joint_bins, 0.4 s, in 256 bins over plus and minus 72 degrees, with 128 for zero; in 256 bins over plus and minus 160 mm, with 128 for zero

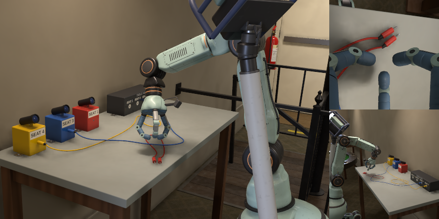R joints -3 -5 109 24 80 -70, 333 119 884, -29 40 -87, 45 86 24, 28, tips 0 -22 133, 19 11 133, -19 11 133. Torso joints 27. Base. Camera -238 1186 1336, 43 -86 -27, -88 -46 5

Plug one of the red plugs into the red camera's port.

126 129 129 128 126 128 49 128 129 128 128 128 128 128 128 128 128 128 128 128
